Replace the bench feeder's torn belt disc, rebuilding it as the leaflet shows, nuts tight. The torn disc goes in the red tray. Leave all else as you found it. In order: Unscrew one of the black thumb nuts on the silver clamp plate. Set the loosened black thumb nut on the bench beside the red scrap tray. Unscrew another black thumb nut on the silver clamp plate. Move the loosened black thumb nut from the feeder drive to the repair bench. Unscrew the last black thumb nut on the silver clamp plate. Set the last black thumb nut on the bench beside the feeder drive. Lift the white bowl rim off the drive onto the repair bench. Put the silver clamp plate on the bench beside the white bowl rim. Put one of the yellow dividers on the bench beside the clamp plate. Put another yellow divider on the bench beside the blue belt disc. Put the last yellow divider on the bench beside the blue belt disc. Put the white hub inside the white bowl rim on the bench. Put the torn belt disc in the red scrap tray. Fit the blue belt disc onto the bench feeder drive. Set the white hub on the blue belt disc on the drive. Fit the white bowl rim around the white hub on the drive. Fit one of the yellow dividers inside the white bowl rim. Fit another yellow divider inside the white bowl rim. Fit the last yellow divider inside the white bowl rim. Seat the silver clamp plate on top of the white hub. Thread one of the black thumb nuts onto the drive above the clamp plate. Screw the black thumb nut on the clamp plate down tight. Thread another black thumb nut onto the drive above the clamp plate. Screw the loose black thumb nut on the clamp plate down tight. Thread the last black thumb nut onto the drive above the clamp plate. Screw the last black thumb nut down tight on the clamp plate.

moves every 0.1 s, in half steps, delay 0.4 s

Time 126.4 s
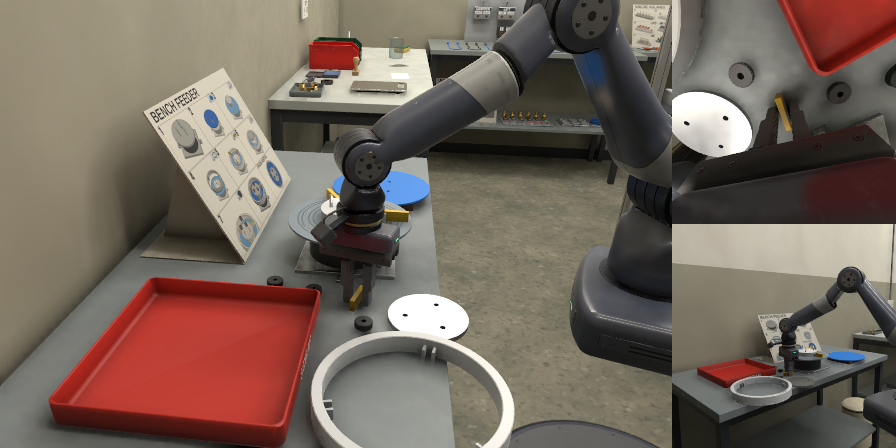C525 R512624431500600500407500537020e582517445

R513416525500544500500
R522410545500556500500
R531420568500566500500
R538440586500570498500
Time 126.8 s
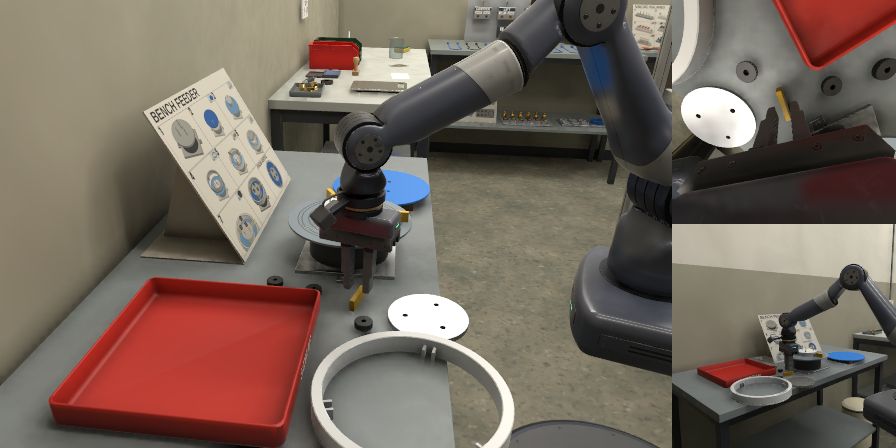C525 R512617431500600500409500541020e585515446

R543460600500572498500
R547480602500574500500
R545500598500574500500
R538514586502570500500
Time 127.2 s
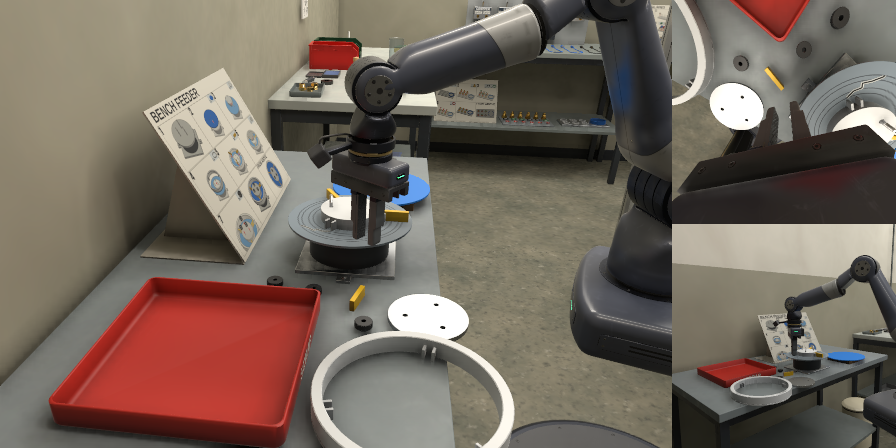C525 R516599440499600500432499573020e594507451

R525528559502556498500
R514538531500538498500
R505540512500520500500
R502536502
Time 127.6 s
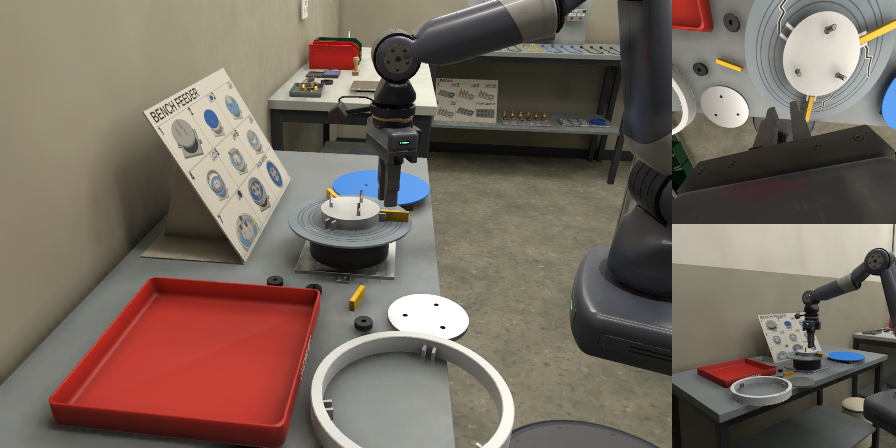C525 R525594461500600500481500598020e604501459

R502526500
R502516500
R502508500
R502502500
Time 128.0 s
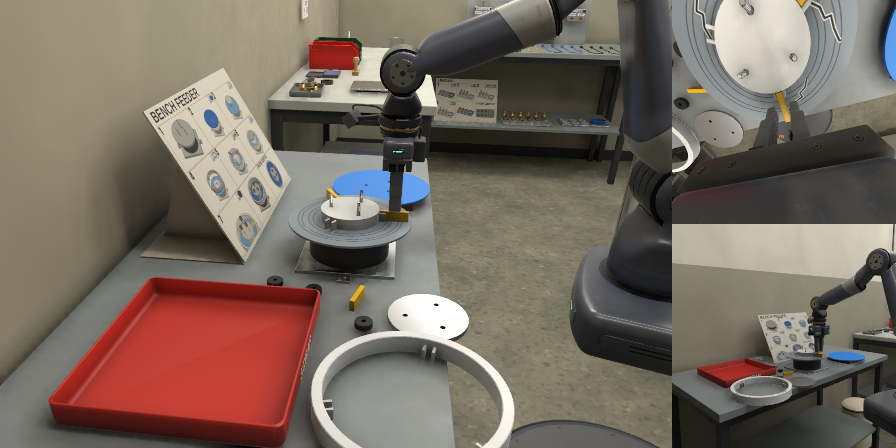C525 R529600470500600500511500599020e604502462

hold
hold
R502498502500500500480
hold
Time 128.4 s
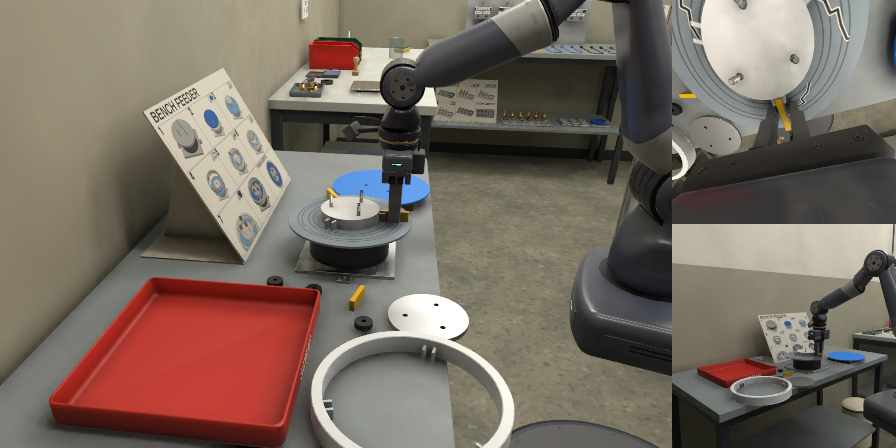C525 R529606470500600500512500599020e602502462

hold
hold
hold
hold
R502496500
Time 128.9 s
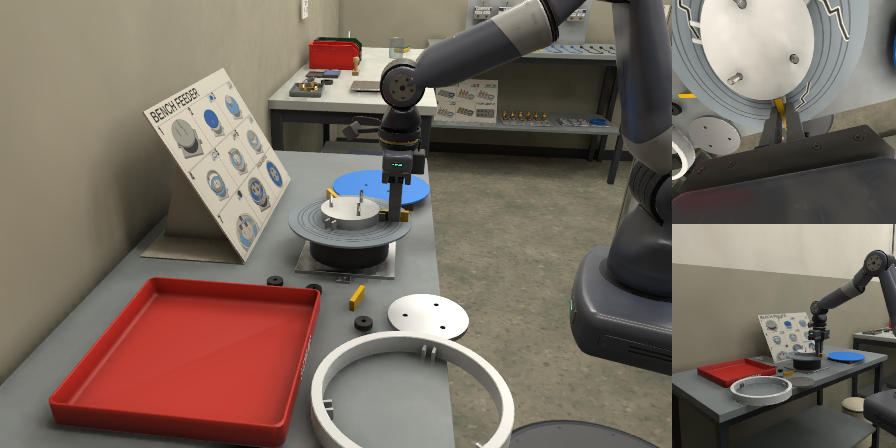C525 R529606470500600500512500599008e602502462

R502492500
R502480500
R502466500
R502454502500492500500
R504450506500480500500
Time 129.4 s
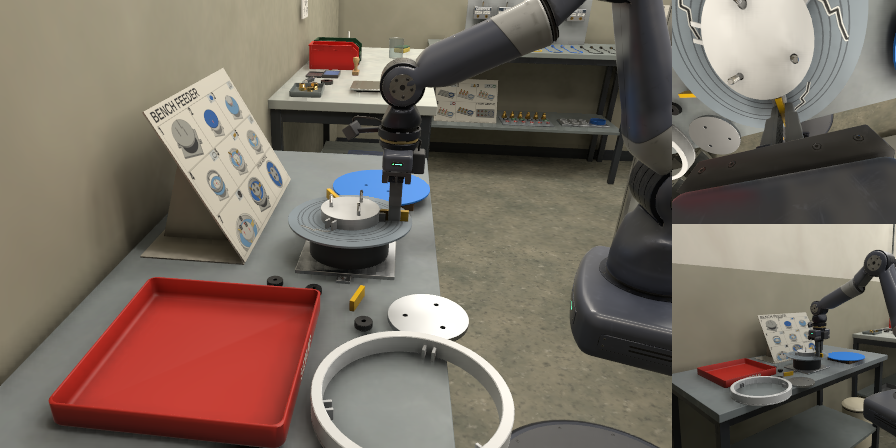C525 R529605470500600500512500599007e602502462

R509460520500470500500
R518476539500462500500
R527498559500460500500
R534520578500464500500
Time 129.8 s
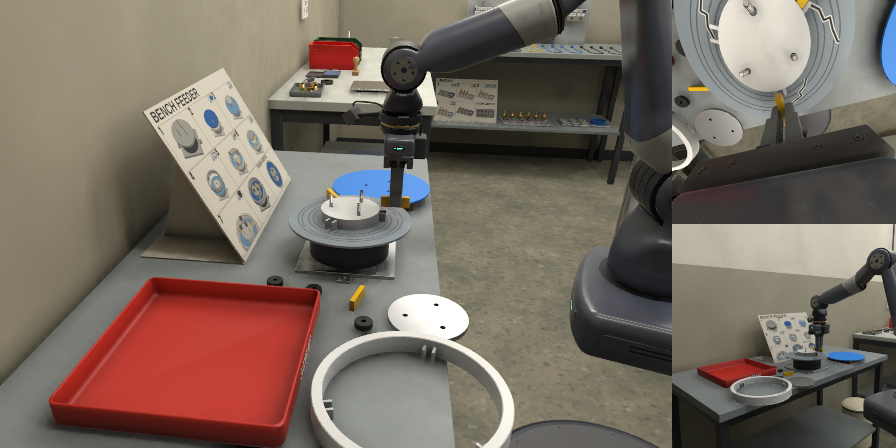C525 R529598470500600500508500600007e605501462

R536538588500468500500
R536552588500468500500
R534564580500464500500
R531574570502462500500
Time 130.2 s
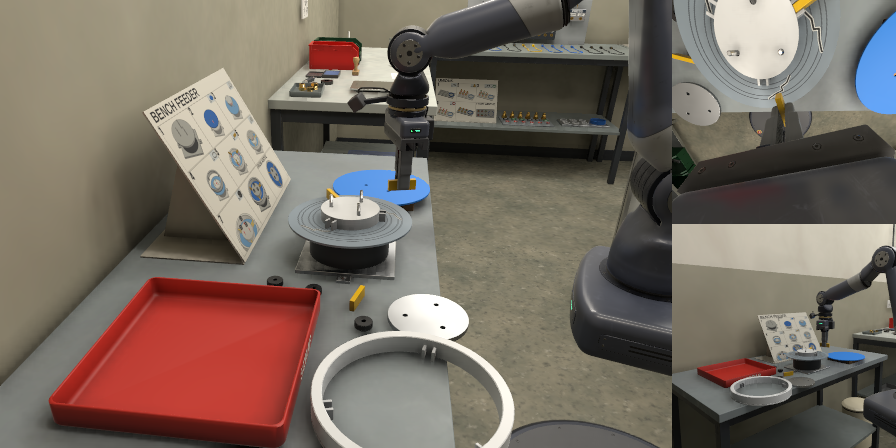C525 R533595479500600500481500598007e609499464

R521576551502464502500
R513566527500466502500
R505552510500476500500
R502538504502490500500
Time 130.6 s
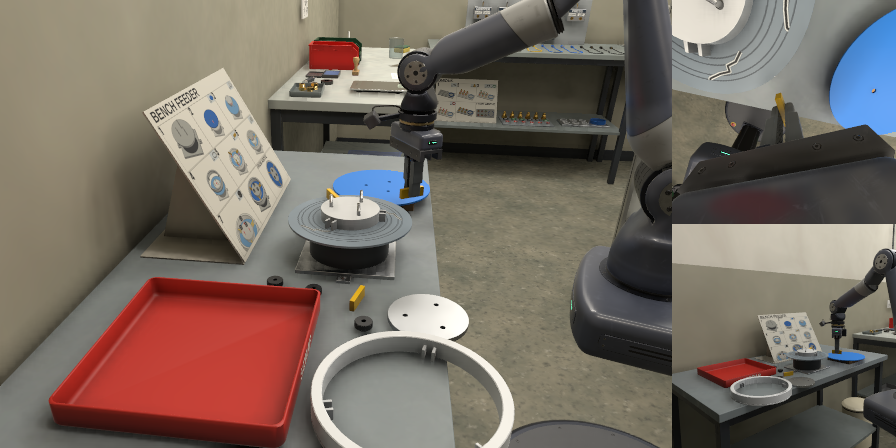C525 R541607497500600499456501590007e608501471

R502528502
R502518500
R502512500
hold
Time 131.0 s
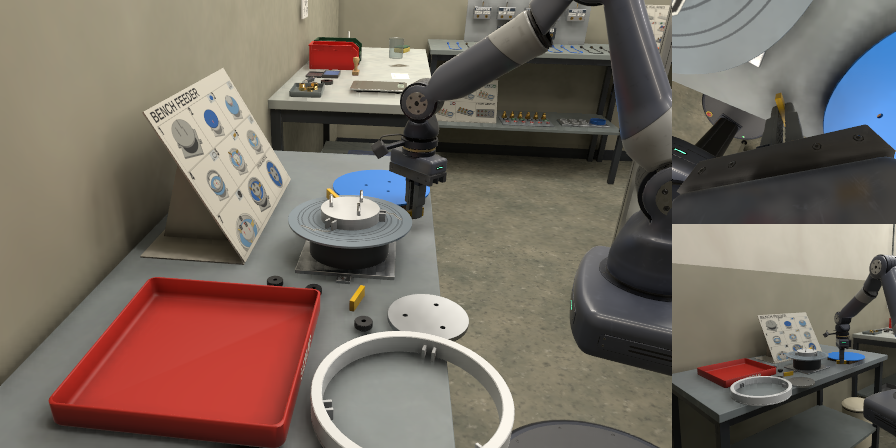C525 R543620503500600500439500579007e602504477

hold
R502504498498500500514
R502504498498500500513
R500500500
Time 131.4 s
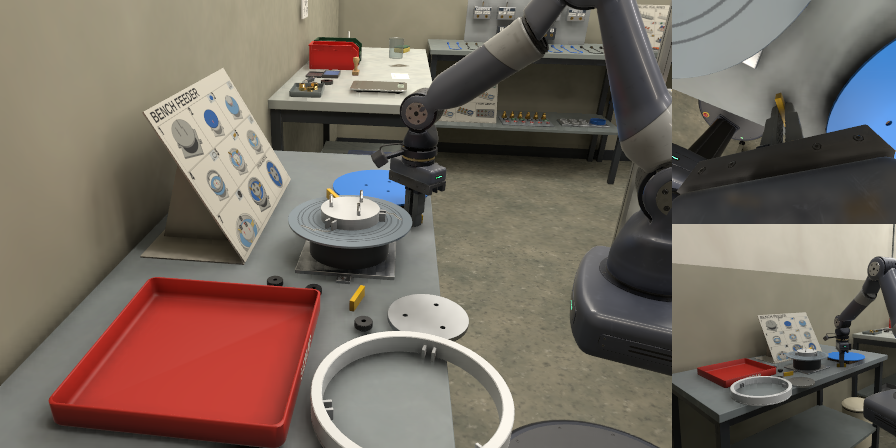C525 R543624503500600500438500579007e599506478

hold
R502494500
R502490500
R502480500
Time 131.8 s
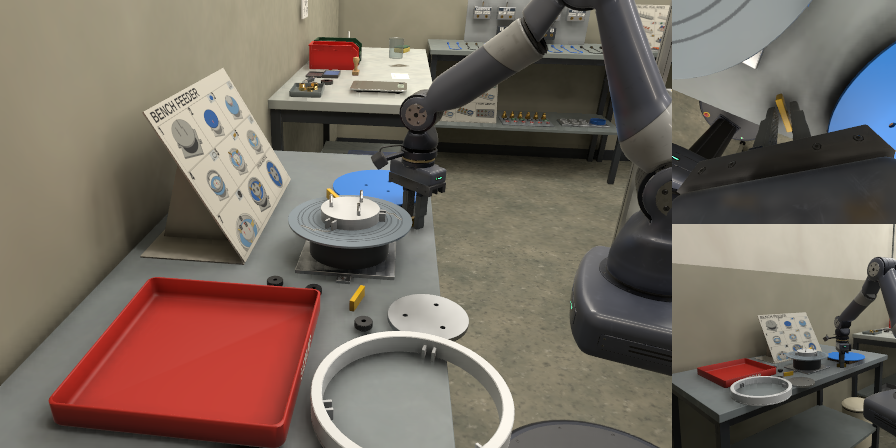C525 R543624503500600500438500579020e599506478

R502472500
R498460500500492500500
R494450498500478500500
R476436491500460500500
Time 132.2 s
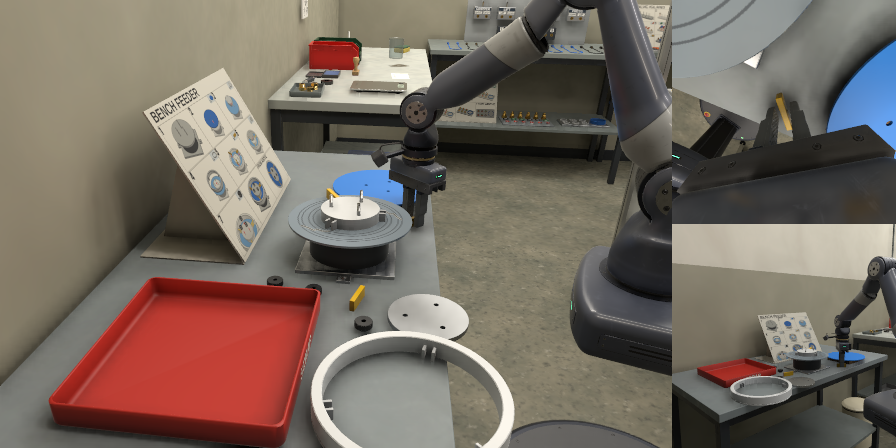C525 R543623503500600500438500579020e600506478

R449426483500444500500
R425426476500432500500
R411434470500428500500
R404446467500428500500
